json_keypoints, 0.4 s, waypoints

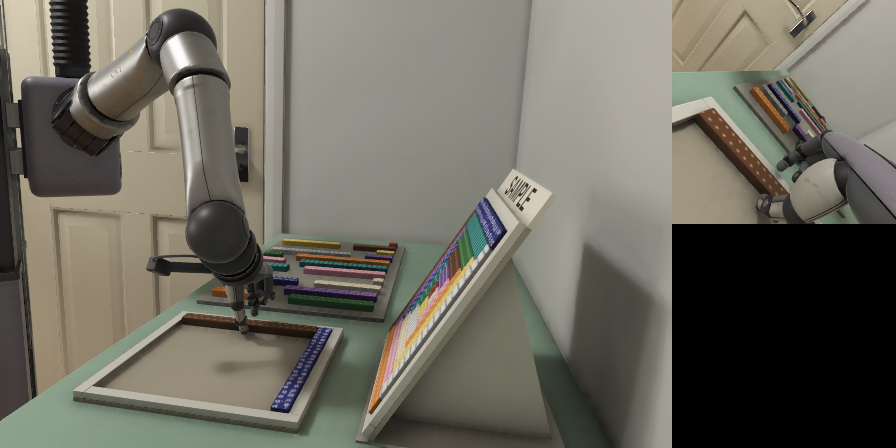R 245 -478 24, 13 16 -98, 62 76 21, 18, tips 12 18 105, 13 61 106, 5 36 62, -8 34 55. Base. Camera 18 -1165 302, 46 87 -19, 89 -46 3
{"arm": {"points": [229.3, -497.8, 140.9, 232.8, -492.4, 19.6, 256.5, -463.6, 27.5], "thumb": [12.3, 18.0, 104.7], "index": [12.8, 61.4, 105.8], "middle": [4.8, 36.1, 61.8], "ring": [-8.4, 33.9, 55.4]}, "base": [0.0, 0.0, 0.000]}

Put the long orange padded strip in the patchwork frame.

{"arm": {"points": [264.6, -466.2, 166.0, 267.0, -462.0, 44.6, 290.7, -433.0, 52.1], "thumb": [12.0, 18.2, 104.7], "index": [12.7, 62.0, 105.8], "middle": [4.7, 36.2, 62.1], "ring": [-8.4, 33.9, 55.1]}, "base": [0.2, -0.3, 0.001]}
